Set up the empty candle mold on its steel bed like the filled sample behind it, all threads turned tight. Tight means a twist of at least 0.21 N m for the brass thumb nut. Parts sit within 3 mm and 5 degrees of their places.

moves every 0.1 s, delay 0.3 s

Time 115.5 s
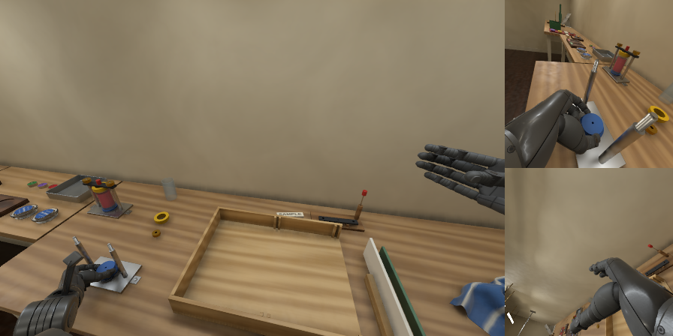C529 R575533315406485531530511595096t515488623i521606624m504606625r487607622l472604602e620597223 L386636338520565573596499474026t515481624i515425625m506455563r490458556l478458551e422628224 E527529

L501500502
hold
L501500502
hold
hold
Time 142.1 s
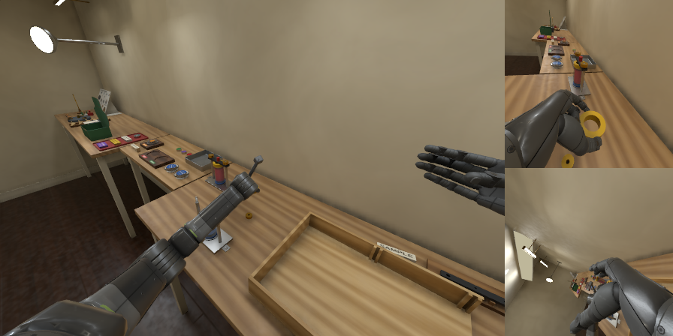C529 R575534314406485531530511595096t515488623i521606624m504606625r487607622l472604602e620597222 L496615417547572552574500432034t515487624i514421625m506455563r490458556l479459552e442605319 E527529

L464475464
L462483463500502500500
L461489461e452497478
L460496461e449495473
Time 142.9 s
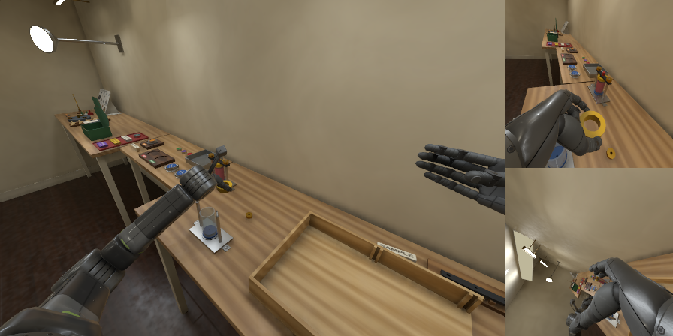C529 R575533314406485531530511595096t515488623i521606624m504606625r487607622l472604602e620597223 L470598391549571550571500430034t515487624i515421625m506455563r490457556l478458551e411602309 E527529

L485522484
L494518493
L499513498
Lt500481497
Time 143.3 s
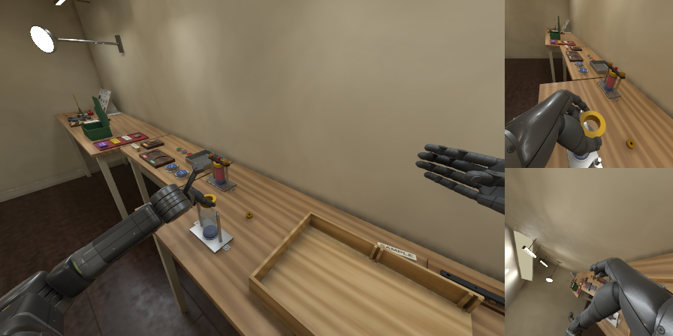C529 R575533315406485531530511595096t515488623i521606624m504606625r487607622l472604602e620597223 L458605380550572549570500429034t515487624i515421625m506455563r490457556l478458551e395600295 E527529

L501502500
hold
hold
L500499499
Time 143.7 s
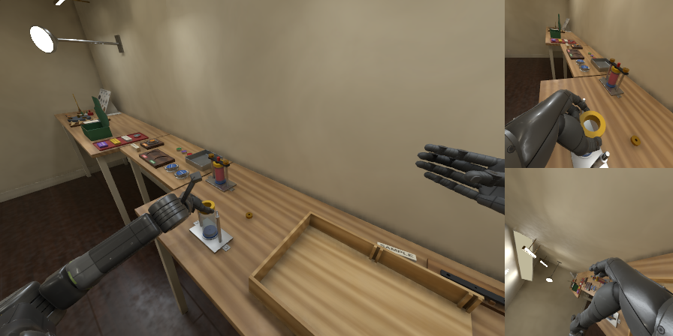C529 R575533315406485531530511595096t515488623i521606624m504606625r487607622l472604602e620597223 L457610379550572549570500429034t515487624i515421625m506455563r490457556l478458551e393602290 E527529

hold
hold
hold
hold
L501499500
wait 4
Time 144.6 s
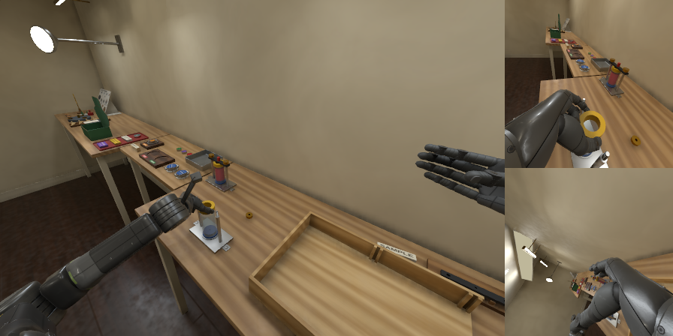C529 R575533315406485532530511595096t515488623i521606624m504606625r487607622l472604602e620597223 L457610379550572549570500429034t515487624i515421625m506455563r490457556l478458551e393602290 E527529

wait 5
L500501499e498497499
L500503499
L499504499500500499500
L500505499
L500504500
L500504500
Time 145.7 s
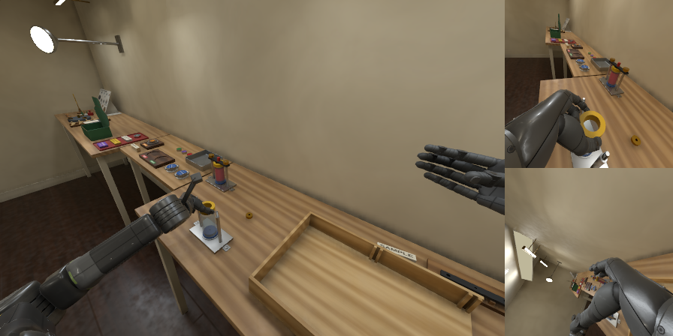C529 R575534315406485532530511595096t515488623i521606624m504606625r487607622l472604602e620597223 L457611379550572549570500429034t515487624i515421625m506455563r490457556l478458551e393602290 E527529

L500503500
L500504499
L501503499
L500504499
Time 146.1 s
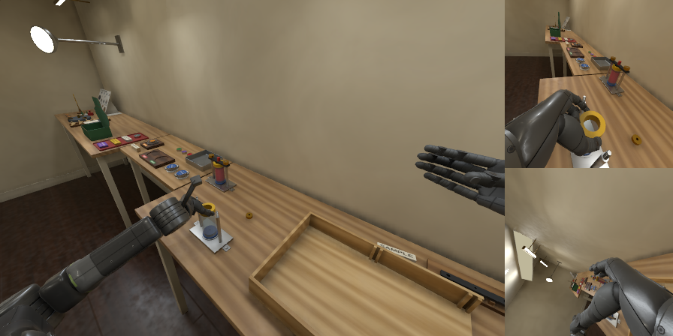C529 R575534315406485532530511595096t515488623i521606624m504606625r487607622l472604602e620597223 L457613379550571549570499429034t515487624i515421625m506455563r490457556l478458551e393603289 E527529

hold
L500501499
L500499499500500500500
hold
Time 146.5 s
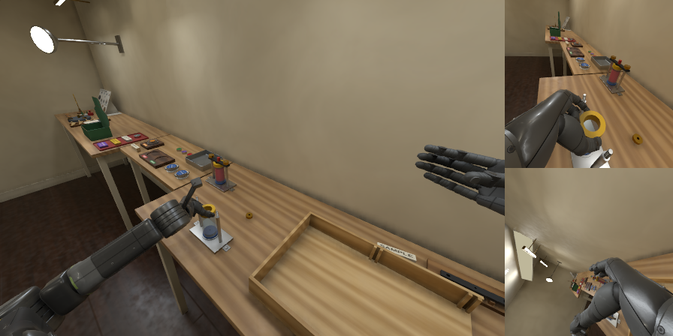C529 R575534315406485531530511595096t515488623i521606624m504606625r487607622l472604602e620597223 L457615379551571549570499429034t515487624i515421625m506455563r490457556l478458551e393604289 E527529

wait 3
L501499500
Lt499489499i501511499
L500498499t500498500i500502500
Lt500501500i500499500
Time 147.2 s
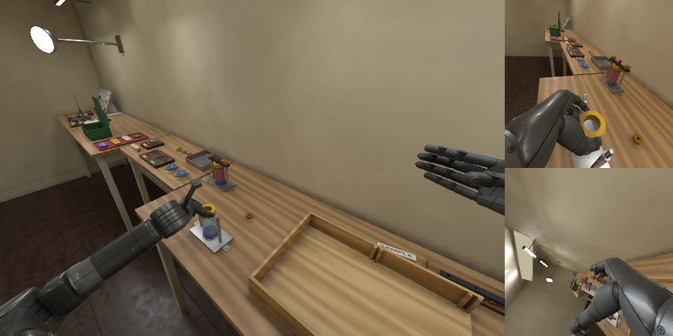C529 R575534315406485531530511595096t515488623i521606624m504606625r487607622l472604602e620597223 L457615379551571549570499429034t515487624i515421625m506455563r490457556l478458551e393604288 E527529

L499497498t500501500i500499500
L499495498t500502500i500498500
L497493496t500502500i500498500
L497493495t500503500i500497500
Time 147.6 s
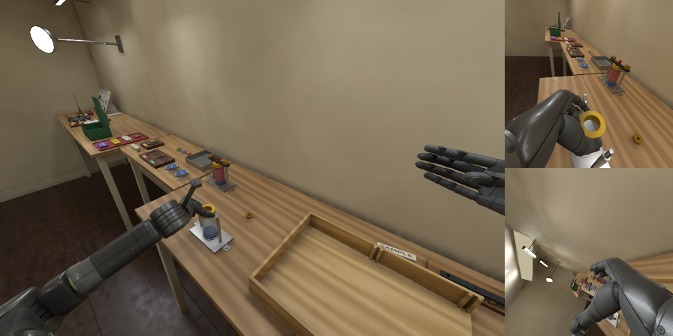C529 R575534315406485532530511595096t515488623i521606624m504606625r487607622l472604602e620597223 L457614379551571549570499429037t515489624i515419625m506455563r490457556l478458551e393603288 E527529

Lm500501505r500501502l500501501
Lt500501500m500500506r500502506l501502505
L500499500m500500506r500502504l500502504
Lm500500506r500502507
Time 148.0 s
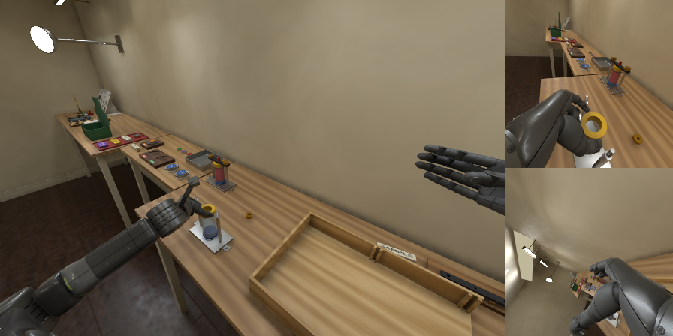C529 R575534315406485531530511595096t515488623i521606624m504606625r487607622l472604602e620597223 L456613378551571549570499429040t515491624i515416625m506455563r490457556l478458551e392603288 E527529

Lm500501505l501502503
Lm500501504r500501505
Lr500500502 E494503
Lm500500501l500500501 E474516
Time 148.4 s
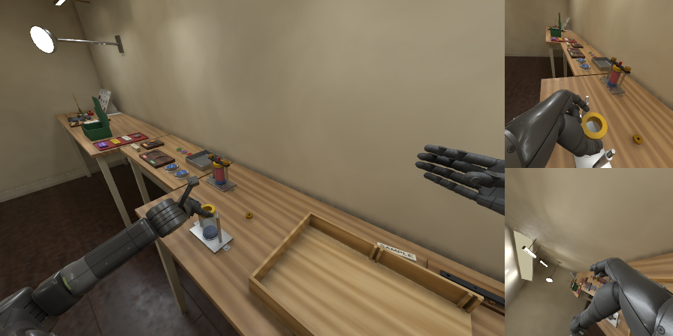C529 R575534315406485532530511595096t515488623i521606624m504606625r487607622l472604602e620597223 L456612378551571549570499429041t515492624i515416625m506456571r490460563l478460555e391602288 E527529

Ll500499501 E447533
E426545
Ll500499501 E426545
Ll500500501 E447532
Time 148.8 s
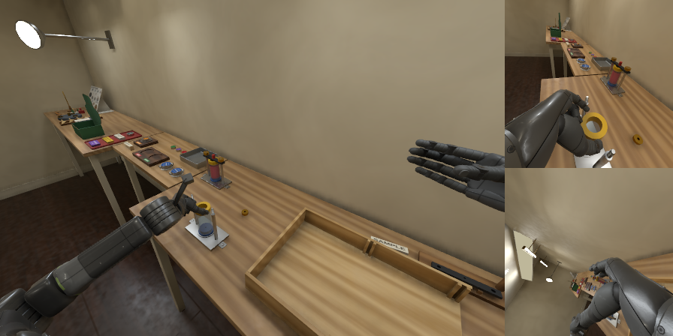C531 R571533318405485527525511596096t515488623i521606624m504606625r487607622l472604602e620596229 L448612376548571551573499432041t515492624i515416625m506457574r490460566l479462558e388602283 E524531

Ll500500501
hold
hold
hold
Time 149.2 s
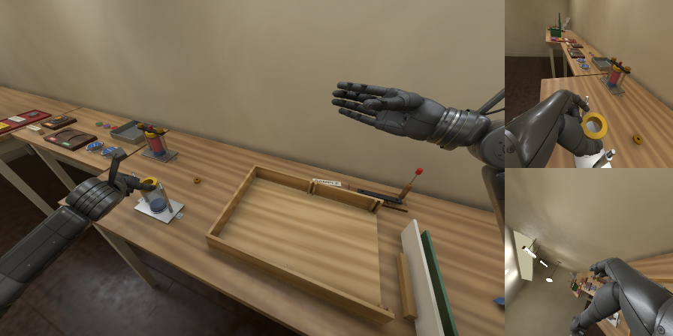C541 R542529336401485500498511599096t515488623i521606624m504606625r487607622l472604602e614592264 L409607358532571563589499455041t515492624i515416625m506457574r490460566l479461559e377597252 E508540

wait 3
Ri499500500m500493500r500499500
Ri497500500m500467494r500480501l501492504
Ri495500500m501444473r501448487l503463506
Ri495500500m502449457r502437457l507439486
Rm501472460r502458447l506446460
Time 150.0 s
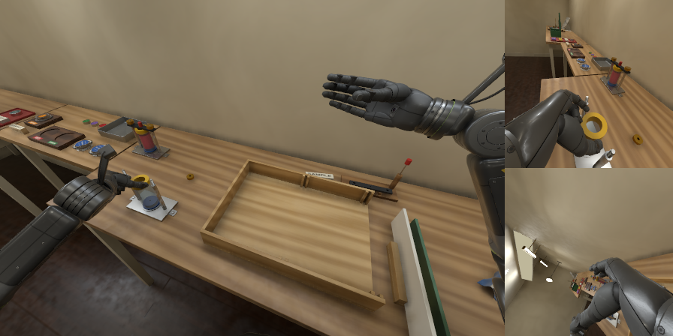C541 R540528337401485498496511599096t515488623i521606624m504606625r487607622l472604602e613591266 L406607356531571563590499457041t515492624i515416625m506457574r490460566l479461559e376597250 E507541

Rr502486460l505473455
Rm501498492r501499487l501496473
Rm501499495r500500498l500500491
Rr500500498
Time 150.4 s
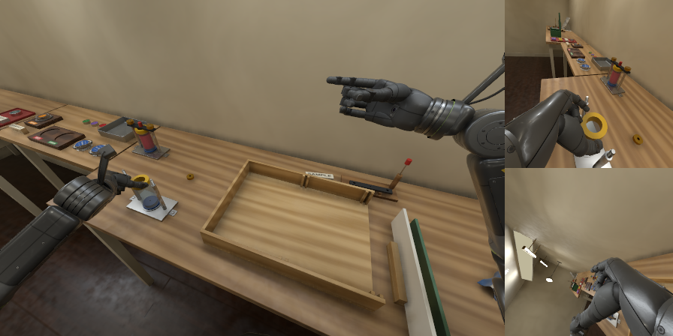C541 R540528337401485498496511599072t515488623i516605624m505545585r489541584l478543590e613591266 L406607356531571563590499457041t515492624i515416625m506457574r490460566l479461559e376597250 E507541

R504503501500500498500t500505502i500490502m500500497r500500496l500500496 L500498499
R511511505499501495500t500510502i500484502r500500497 L499497497
R521520510499501490500t500511501i500484501 L499495496
R531528514499502484500t500512500i500489500 L499493495
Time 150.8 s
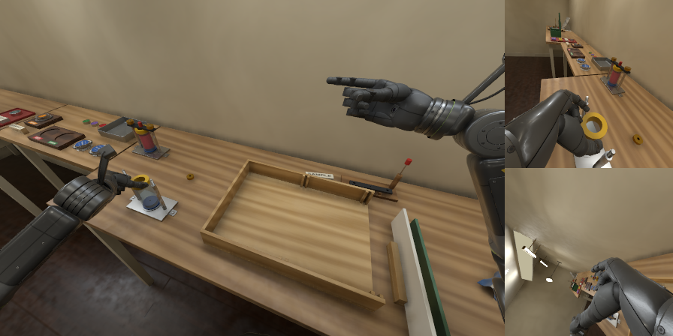C541 R540528337401485498496511599072t515488623i515605624m506543576r490540570l479539563e613591266 L406607356531571563590499457041t515492624i515416625m506457574r490460566l479461559e376597250 E507541

R536532517498502481500t500510500i500489500 L499491494
R537533518498502479500t500511500i500488500 L498490494
R535532518498502479500t500511500i500489500 L498490494
R533530517498502479500t500510500i500495500 L497490495
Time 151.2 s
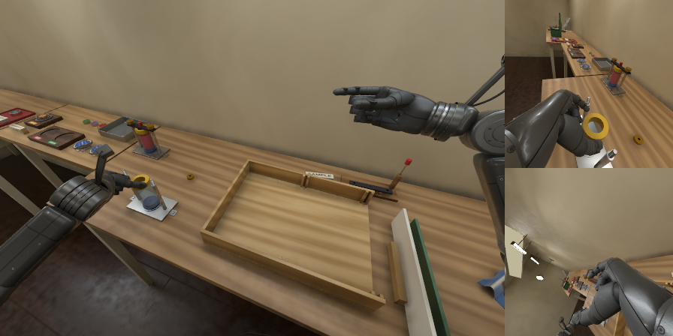C541 R546536341400497499499513599051t515500625i515588625m506543574r490540566l479539560e616590264 L405606355531571563590499457041t515492624i515416625m506457574r490460566l479461559e376596249 E507541

R532529516498503479500t500510500i500495500 L497491495
R531529516498503479500t500509500i500496500 L497490495
R530528515498503479500t500504499i501491498r500500499 L498490495
R529527515497503479500t500499500i500498500r500501500 L498490495e496493498
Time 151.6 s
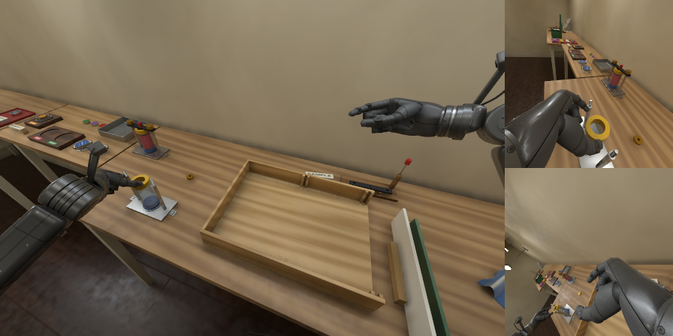C541 R560550348403524501505515599031t515513625i515575626m506543574r490540566l479539559e619585263 L404602353531571563590499457041t515492624i515416625m506457574r490460566l479461559e374595247 E507541

R529527515497503478500t500501500i500498500r500500501 L498490495
R528528516498502478500t501513498i501490498m500500498r500500499l500500499 L498490495
R527528515498502479500t500502500i500501500m500500501r500499500l501500500 L498490495
R527529515498502479500t499500500m500500501 L498490496
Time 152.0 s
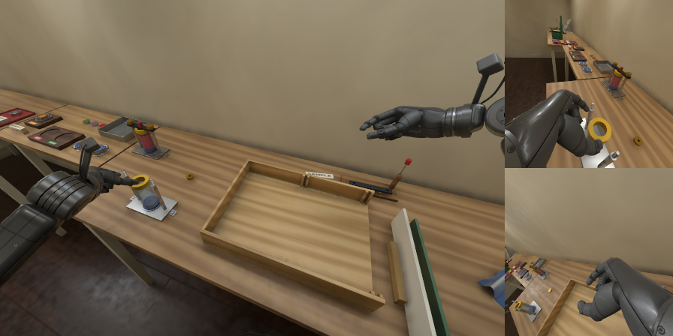C541 R572562354413550504513515598021t515520624i516568625m506543574r490540566l479539559e621579264 L403599351531571563590499457041t515492624i515416625m506457574r490460566l479461559e373593246 E507541

R527529515498503479500t499495501r500500501l500500501 L498490496
R527530515498503479500i499503500 L498489496
R526531515498503479500i499501500 L498489495
R526532515498502479500 L498489495
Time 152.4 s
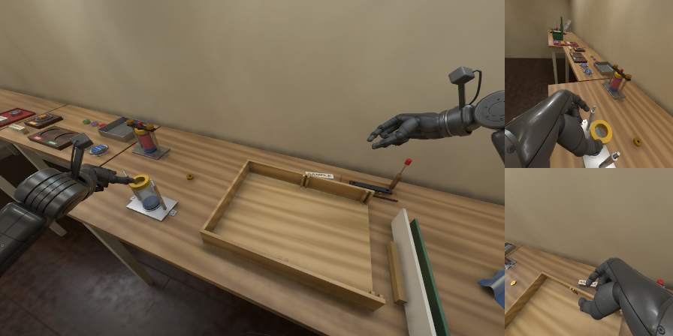C541 R583574360431572504520514597017t515524624i516568625m506543574r490540566l479539559e621575267 L402595350531571563590499457041t515492624i515416625m506457574r490460566l479461559e372591246 E507541

R526534515498502479500 L498490495
R526536515498503478500 L498490496
R525539514498503479500 L498490496
R524542514498503479500 L498490496
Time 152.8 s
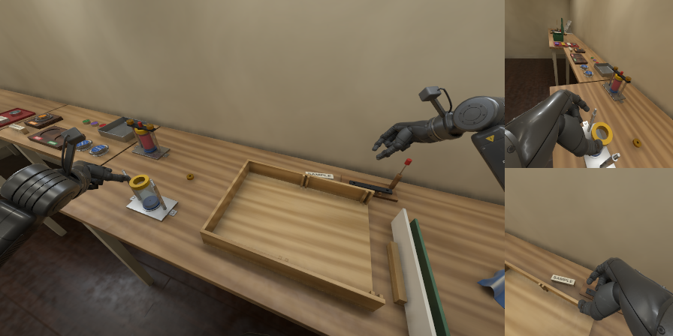C541 R594587366453588503526510596021t515522625i515571625m506543575r490540566l478539560e620573270 L402592348531571563590499457041t515492624i515416625m506457574r490460566l479461559e371590245 E507541

R522544513499502480500 L498490495e497494499
R517542510499502482500 L498490495
R512537506499501486500 L498489495
R506527504500501492500 L498489495
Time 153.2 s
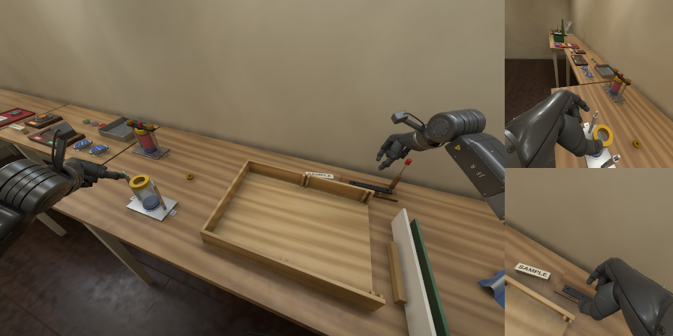C541 R605602372480598501531505595021t515522625i515571625m506543575r490540566l478539560e617574273 L401588347531571563590499457041t515492624i515416625m506457574r490460566l479461559e371589245 E507541

R504517501500501496500 L498491496
R502510500 L499494497
R501506499 L500496498
hold
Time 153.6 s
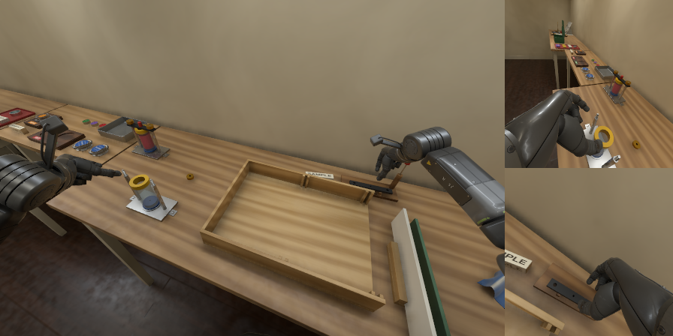C541 R611617375499600500533500594021t515522625i515571625m506543575r490540566l478539560e614578275 L400584345531571563590499457041t515492624i515416625m506457574r490460566l479461559e370588245 E507541

L500498499
hold
hold
hold
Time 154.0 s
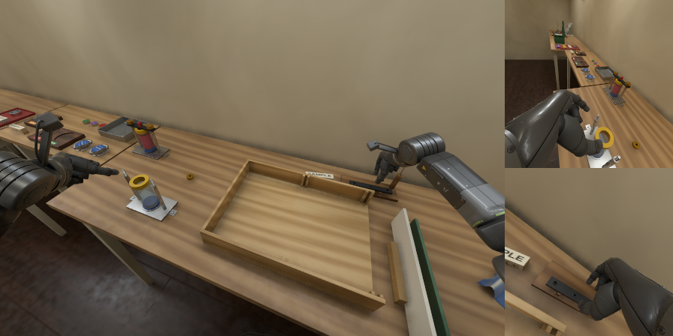C541 R612620376500600500534500594021t515522625i515571625m506543575r490540566l478539560e614579275 L400583344531571563590499457041t515492624i515416625m506457574r490460566l479461559e370587245 E507541

hold
R500498499
hold
R500498499
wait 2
R501508499
R500517499500499500500
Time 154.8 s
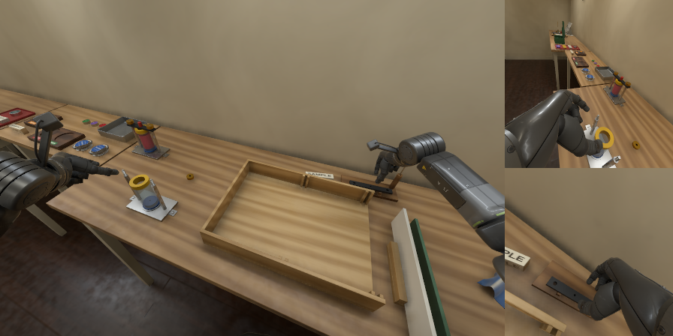C541 R611620376500600500534500594021t515522625i515571625m506543575r490540566l478539560e614579274 L399583344531571563590499457041t515492624i515416625m506457574r490460566l479461559e370587245 E507541

R500525499e495513499
R500526500
R500522500
R500515499
R500508499
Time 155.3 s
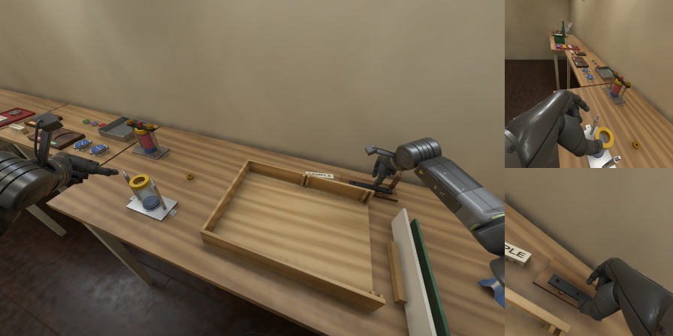C541 R611625376500600500533500594021t515522625i515571625m506543575r490540566l478539560e613581274 L399583344531571563590499457041t515492624i515416625m506457574r490460566l479461559e370587245 E507541

R500505499
hold
hold
hold
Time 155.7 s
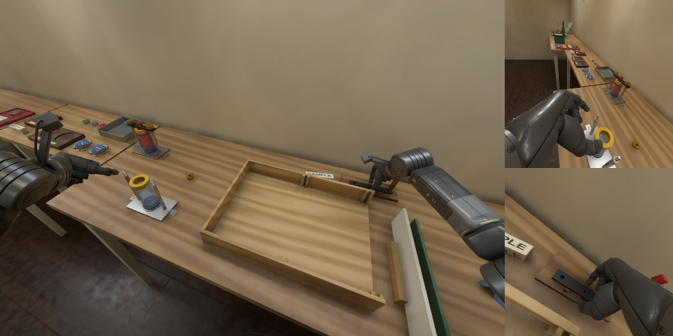C541 R611632376500600500533500594021t515522625i515571625m506543575r490540566l478539560e612584274 L399583344531571563590499457041t515492624i515416625m506457574r490460566l479461559e370587245 E507541

Rt500504500i500498500
Rt500509500i500492500
Rt500513500i500489500
Rt500508500i501491500
Rt501505499i501495499m500500499r500500499l500500499
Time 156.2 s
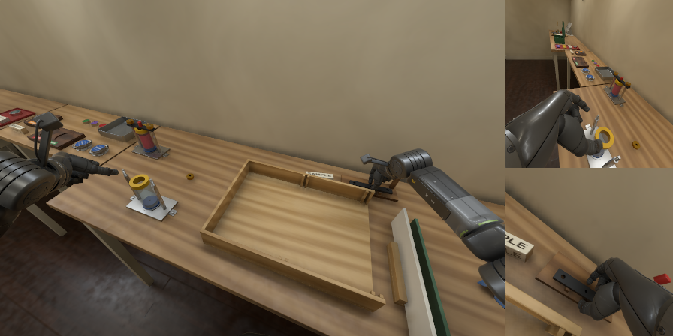C541 R611633376500600500533500594020t515522625i515571625m506543575r490540566l478539560e612584274 L399583344531571563590499457041t515492624i515416625m506457574r490460566l479461559e370587245 E507541

Rt501511496i502489496m500500497r500500497l501500497
Rt502519493i503482493
Rt502519493m500500497r500500497l501501497
Rt502520493i503481493m500500497r500500497l501501497
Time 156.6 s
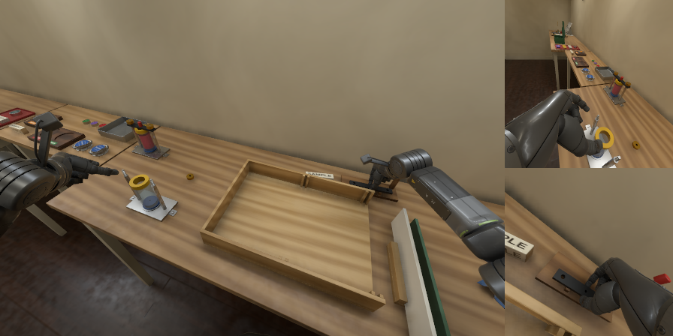C541 R611632376500600500533500594008t515530625i515564626m506543574r490540566l478539560e612584274 L399583344531571563590499457041t515492624i515416625m506457574r490460566l479461559e370587245 E507541

Rm500500497r500500497
R500498500m500500497r500500497l500500498
R499491500m500500497r500500497l500500498
R495484499t502515495i502485495m500500497l500500498
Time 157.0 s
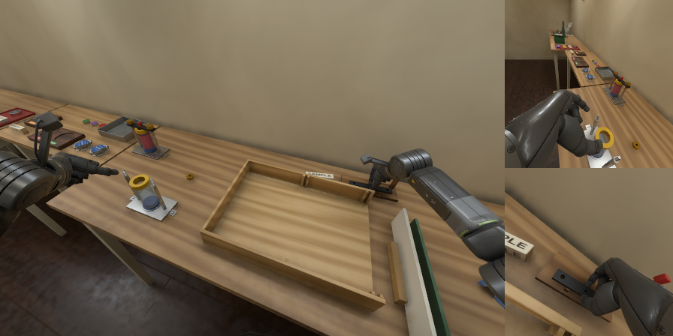C541 R611632376500600500533500594006t515532624i516563625m506544571r490540562l479540556e612584274 L399583344531571563590499457041t515492624i515416625m506457574r490460566l479461559e370587245 E507541

R483474502t504517494m500500497r500501497l500501498
R469469503i501488496m500500497
R456469504t504520493i502487495l500501499
R450470505
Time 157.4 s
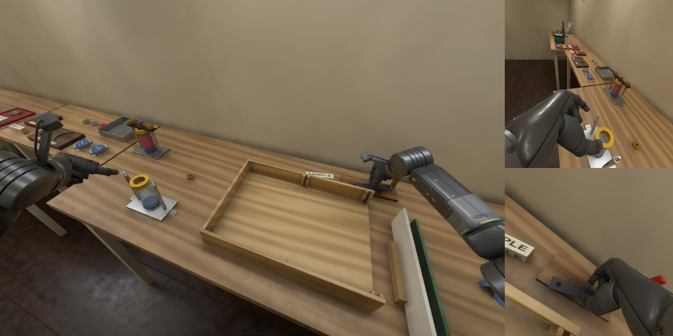C541 R611630376500600500533500594001t514535623i517557624m507544567r490540559l479540553e612583274 L399583344531571563590499457041t515492624i515416625m506457574r490460566l479461559e370587245 E507541

R451473505m500501499r499501499l500501499
R457477505
R469483503e486498513
R479487502t505520493m500501499r500502499
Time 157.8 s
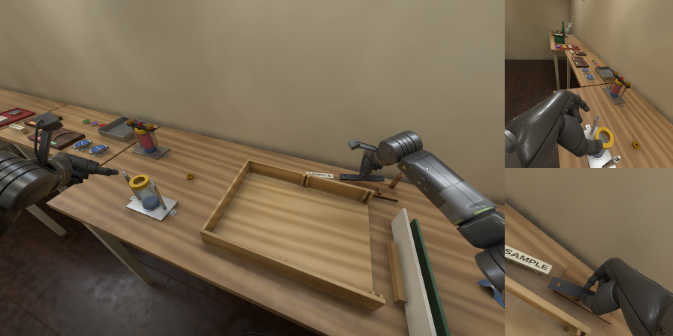C541 R598620377500600500533500594001t513535624i516557624m507544564r490541557l479541552e610580278 L399583344531571563590499457041t515492624i515416625m506457574r490460566l479461559e370587245 E507541

R490493500
hold
hold
hold
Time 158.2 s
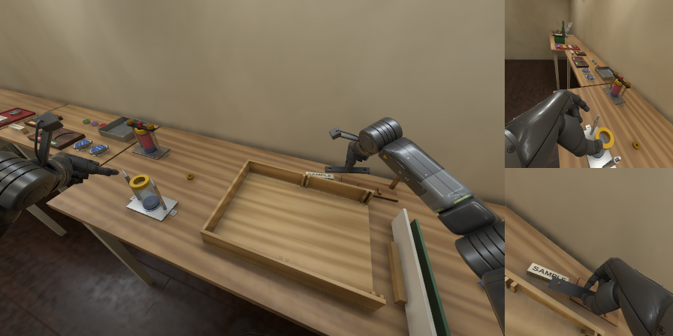C541 R583612379500600500533500594001t513535624i516557624m507545563r490542556l478542551e605579284 L400583344531571563590499457041t515492624i515416625m506457574r490460566l479461559e370587245 E507541

hold
hold
R502500499
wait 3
Rt506520492
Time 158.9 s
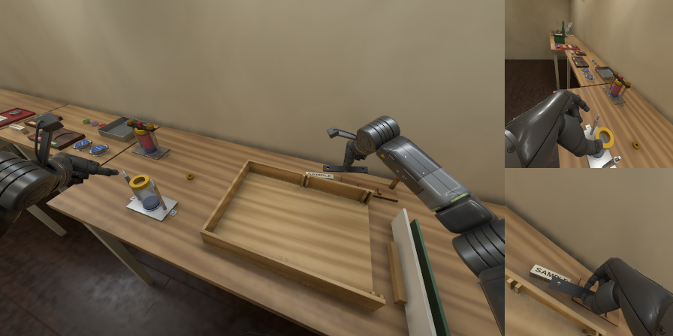C541 R582611379500600500533500594001t514535624i516557624m507546563r490543556l478542551e604579284 L400583344531571563590499457041t515492624i515416625m506457574r490460566l479461559e370588245 E507541

B499505500
B496513500
B493523500
B490531500
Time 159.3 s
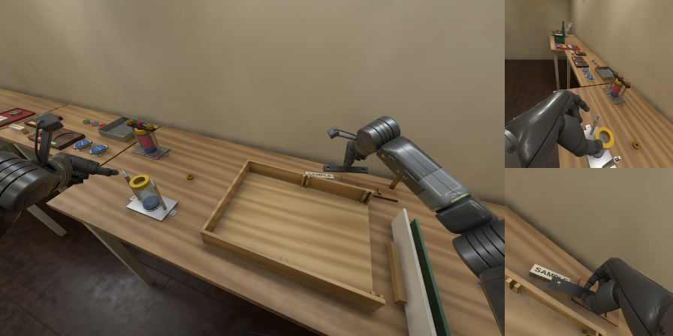C541 R582611379500600500533500594002t514535624i516557624m507546563r490543556l478542551e604579284 L399583344531571563590499457041t515492624i515416625m506457574r490460566l479461559e370588245 E507541

Ri502488496 B488540500
B486547500
R498498499 B485553500
B483558500
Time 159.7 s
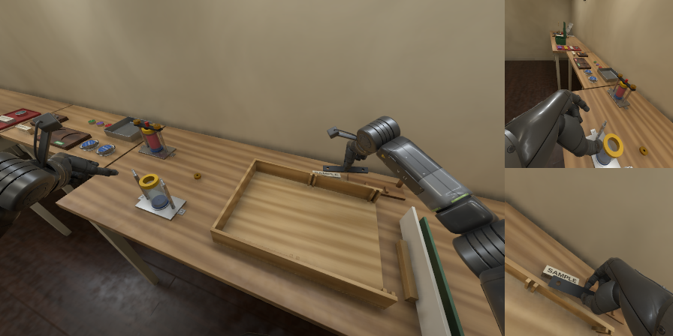C541 R581612379499600500533500594002t514535624i516557624m507546563r490543556l478542551e605579284 L399583344531571563590500457041t515492624i515416625m506457574r490460566l479461559e371588245 E507541

B482561500
B481562500
B481563500
B481561499
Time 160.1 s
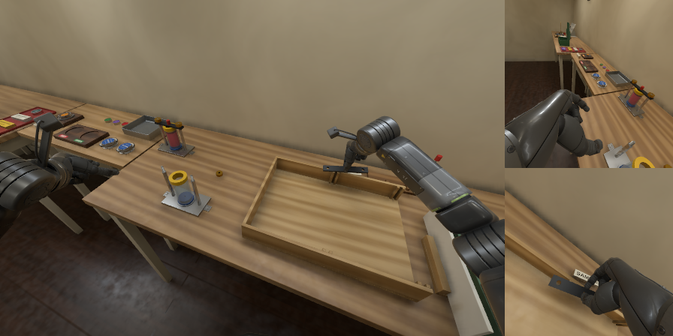C541 R582612379500600500533500594001t515536624i516558625m507546563r490543556l478542551e607579284 L399583344531571563590500457041t515492624i515416625m506457574r490460566l479461559e373588245 E507541

B482559499
B483555500
B486549500
B487543500
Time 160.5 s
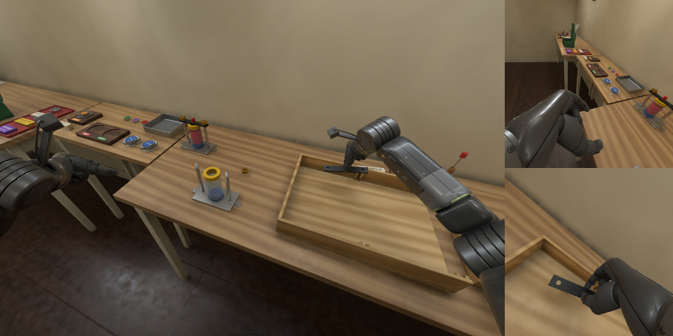C541 R582611379500600500533500594001t515536624i516558625m507546563r490543556l478542551e608579285 L400583344531571563590499457041t515492624i515416625m506457574r490460566l479461559e374588245 E507541

B490534500
B492526500
B495517500
B498508500
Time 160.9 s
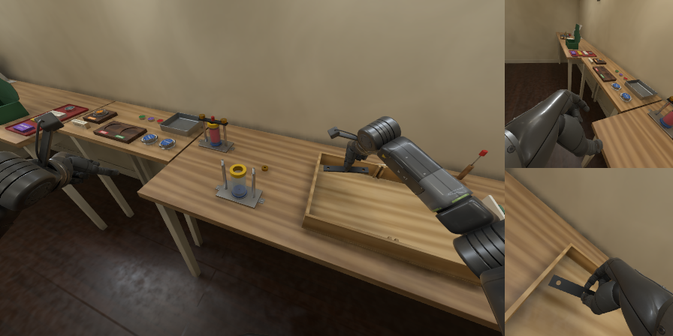C541 R583611379500600500533500594001t515536624i516558625m507546563r490543556l478542551e608579284 L400583344531571563590499457041t515492624i515416625m506457574r490460566l479461559e373587245 E507541

hold
hold
hold
hold
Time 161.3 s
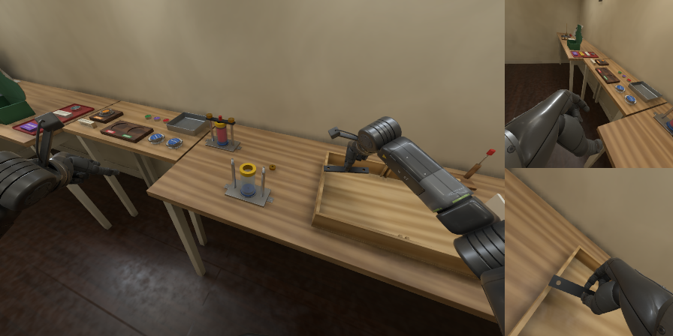C541 R583611379500600500533500594001t515536624i516558625m507546563r490543556l478542551e606579284 L400583344531571563590499457041t515492624i515416625m506457574r490460566l479461559e371587245 E507541

hold
hold
hold
hold
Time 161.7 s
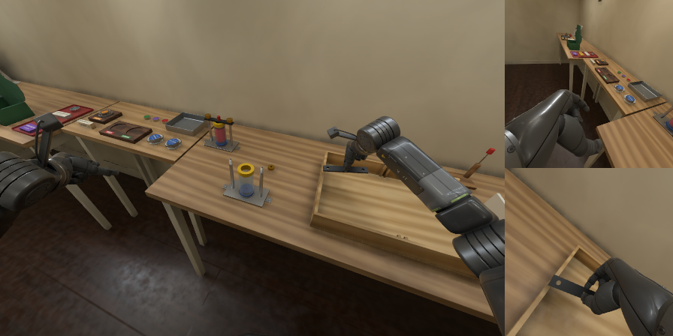C541 R582611379500600500533500594001t515536624i516558625m507546563r490543556l478542551e604579284 L399583344531571563590499457041t515492624i515416625m506457574r490460566l479461559e370588245 E507541

hold
R492497499
R482495498
R468492497
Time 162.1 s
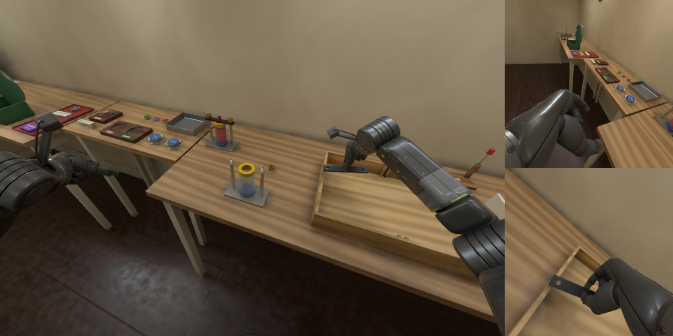C541 R582611379500600500533500594001t515536624i516558625m507546563r490543556l478542551e604579284 L399583344531571563590499457041t515492624i515416625m506457574r490460566l479461559e370588245 E507541

R460490497
R451488497500501500500
R448486496
R446485495e471498518
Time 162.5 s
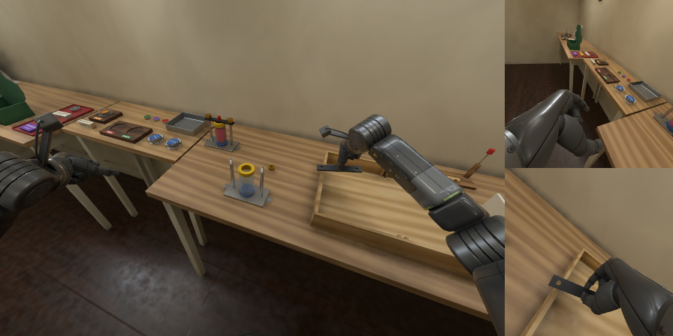C541 R576610379500600500533500594001t515536624i516558625m507546563r490543556l478542551e602579286 L399583344531571563590499457041t515492624i515416625m506457574r490460566l479461559e370588245 E507541

R446483496e469495519
R447483496500501500500e471486519
R448482496e471481519
R447481496e471475518
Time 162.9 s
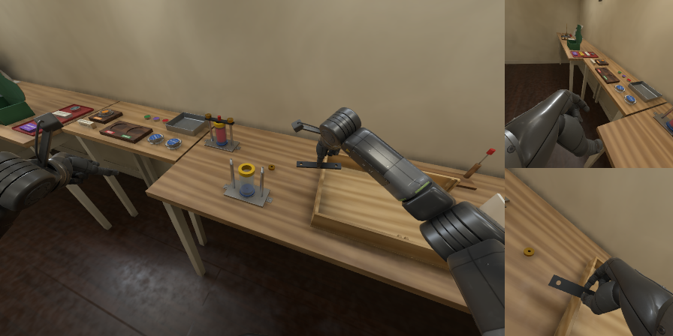C541 R553605377500600500534500594001t515536624i516558625m507546563r490543556l478542551e593578292 L400583344531571563590499457041t515492624i515416625m506457574r490460566l479461559e370588245 E507541

R447481496e468472518
R447480496500501501500e468463517
R447481496e465466514
R448482496500501500500e460472511
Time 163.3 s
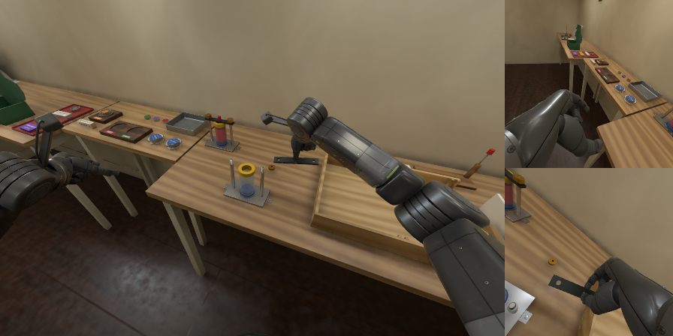C541 R533598376500600500535500594001t515536624i516558625m507546563r490543556l478542551e582572299 L400583344531571563590499457041t515492624i515416625m506457574r490460566l479461559e370588245 E507541

R447485496e456476508
R446491495e453476506
R449499496e455475503
R464510497500501501500e468486500
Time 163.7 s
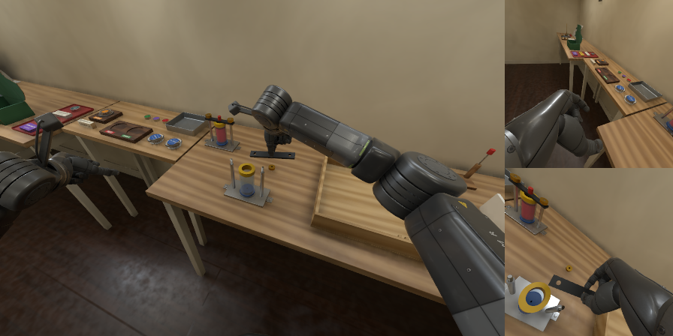C541 R512592375500600500536500593001t515536624i516558625m507546563r490543556l478542551e569559305 L400583344531571563590499457041t515492624i515416625m506457574r490460566l479461559e371587245 E507541

R481517498e483497499
R495517498
R501513499
R502506499t506520492
